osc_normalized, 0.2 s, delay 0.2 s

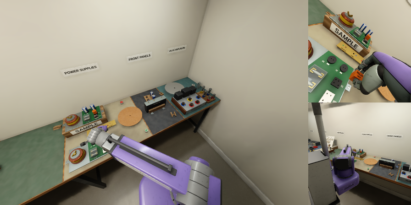R 447 471 112, 0 -1 -100, 95 30 0, 17, tips 15 31 122, 24 63 123, 6 63 123, -8 28 65, -17 31 57. Base. Camera 35 159 836, 69 -12 -72, -17 -99 0

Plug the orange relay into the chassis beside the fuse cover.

[-0.011, 0.007, -0.091, 0.000, 0.000, 0.000, 0.95, 0.000, 0.000, 0.000, 0.000, 0.000, 0.000, 0.000, 0.000, 0.000, 0.000, 0.000, 0.000, 0.000, 0.000, 0.000, 0.000, 0.000, 0.000]
